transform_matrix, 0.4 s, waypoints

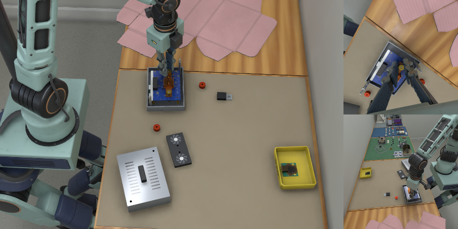R 337 223 61, 0 0 -100, 61 79 0, 16. Base. Camera 417 -712 1176, -4 56 -82, 100 6 -1
matrix: -0.791 0.612 0.005 0.337 0.612 0.791 0.002 0.223 -0.003 0.004 -1.000 0.061; gripper: 0.016
base: 0.000 0.000 0.000

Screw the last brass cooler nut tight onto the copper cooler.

matrix: -0.227 0.974 0.005 0.341 0.974 0.227 -0.002 0.226 -0.003 0.004 -1.000 0.061; gripper: 0.013
